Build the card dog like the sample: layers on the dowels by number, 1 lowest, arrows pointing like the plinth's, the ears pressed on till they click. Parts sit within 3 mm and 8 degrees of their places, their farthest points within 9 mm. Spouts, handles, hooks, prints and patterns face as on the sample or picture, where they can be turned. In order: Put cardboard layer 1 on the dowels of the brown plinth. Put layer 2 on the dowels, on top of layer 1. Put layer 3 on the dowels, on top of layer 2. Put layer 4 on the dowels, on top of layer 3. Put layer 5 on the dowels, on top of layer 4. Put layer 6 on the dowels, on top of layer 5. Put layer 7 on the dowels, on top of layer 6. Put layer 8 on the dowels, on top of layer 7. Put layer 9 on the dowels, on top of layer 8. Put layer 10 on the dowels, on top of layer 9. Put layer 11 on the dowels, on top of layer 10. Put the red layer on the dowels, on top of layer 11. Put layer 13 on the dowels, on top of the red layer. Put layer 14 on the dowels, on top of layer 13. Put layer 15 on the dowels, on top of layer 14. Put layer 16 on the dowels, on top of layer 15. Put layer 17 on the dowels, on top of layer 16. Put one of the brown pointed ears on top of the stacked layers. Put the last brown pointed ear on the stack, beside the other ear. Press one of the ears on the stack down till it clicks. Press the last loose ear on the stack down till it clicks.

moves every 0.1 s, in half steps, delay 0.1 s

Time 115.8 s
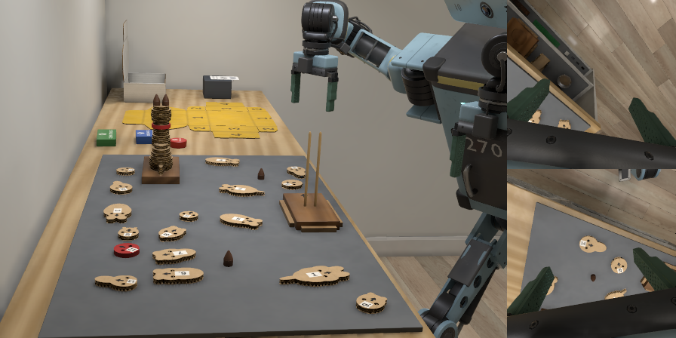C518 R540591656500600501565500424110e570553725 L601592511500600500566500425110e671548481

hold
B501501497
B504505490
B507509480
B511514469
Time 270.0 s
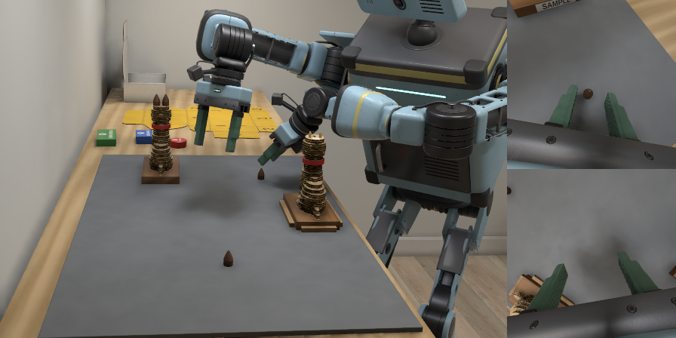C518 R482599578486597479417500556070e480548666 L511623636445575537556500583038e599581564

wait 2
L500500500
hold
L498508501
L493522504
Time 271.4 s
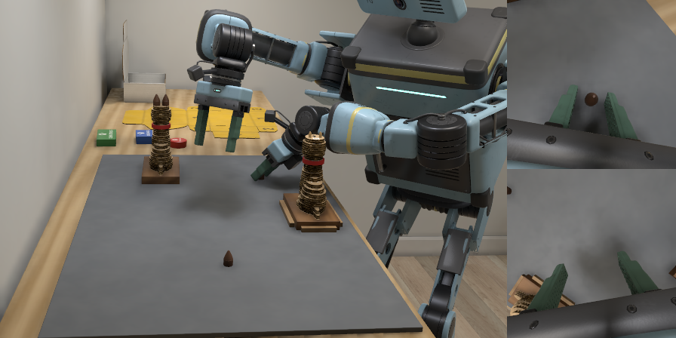C518 R482599578486597479417500556070e480548666 L508633638445575537556500583038e597587568

hold
hold
hold
hold
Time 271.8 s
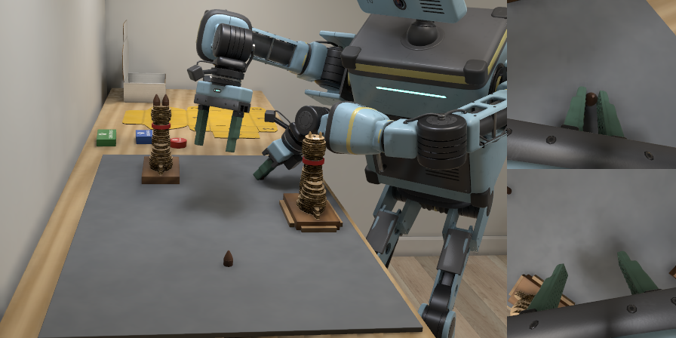C518 R482599578486597479417500556070e480548666 L508633638445575537556500583016e597587568

hold
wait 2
L500484500500498500500
L502466494
L507444477500490500500
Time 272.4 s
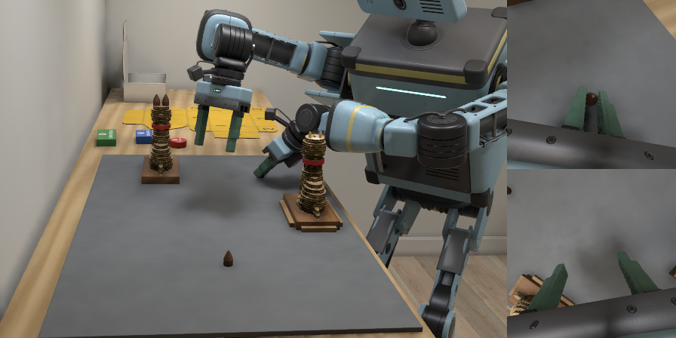C518 R482599578486597479417500556070e480548666 L508630638445575537556500583015e597587568

L513428456500482500500e518454468
L521416431500474500500e530442457
L526410414501468498500
L531410405501464498500
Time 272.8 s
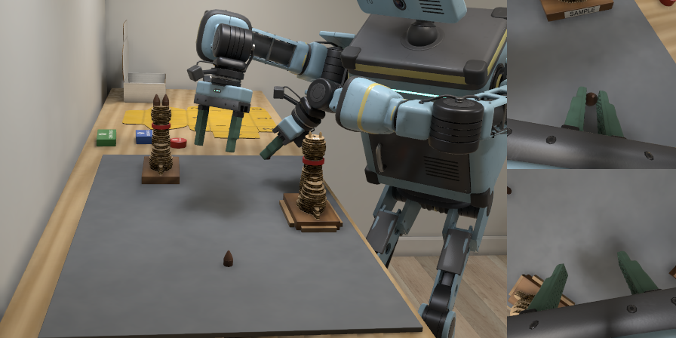C518 R482599578486597479417500556070e480548666 L512614626439575528542500591015e601578561

L534416400500464500500
L537422396500464500500
L540428393500466500500
L543436392500466500500
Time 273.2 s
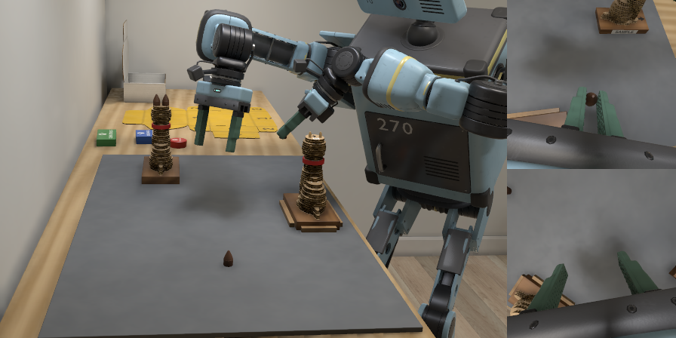C518 R482599578486597479417500556070e480548666 L520596604434575511516500599015e613567551

L542444394500466500500e564458469
L537456411498472499500e556466475
L531470430498478499500
L521492452501486498500
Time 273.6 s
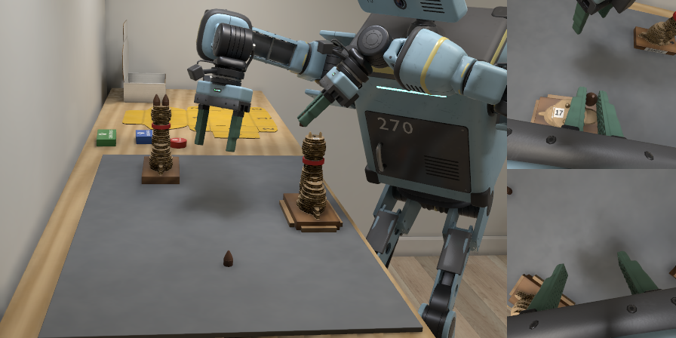C518 R482599578486597479417500556070e480548666 L528585583433574496494500600015e626559544

L511500470500492500500
L506506487500496500500
hold
hold
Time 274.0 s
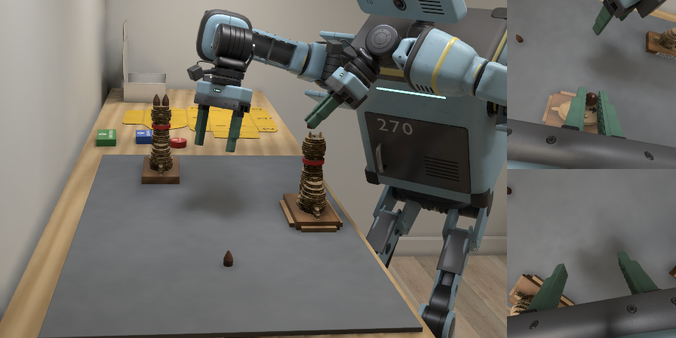C518 R482599578486597479417500556070e480548666 L531585578434575492488500599015e631559542

hold
L498510499
L498518499
L500522500
L500518500
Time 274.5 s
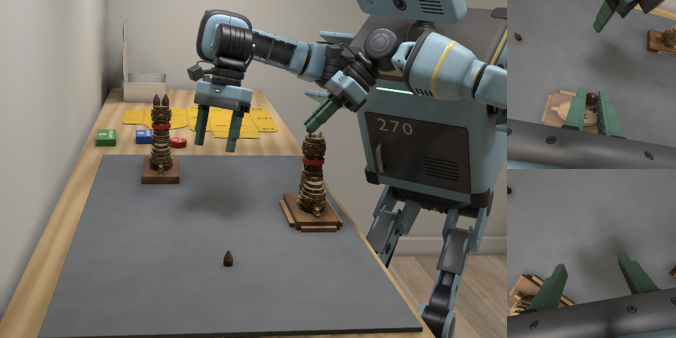C518 R482599578486597479417500556070e480548666 L531587578434575492488500599015e631560542

L500512500
hold
hold
L500500500501500498513
R501500496 L500494500
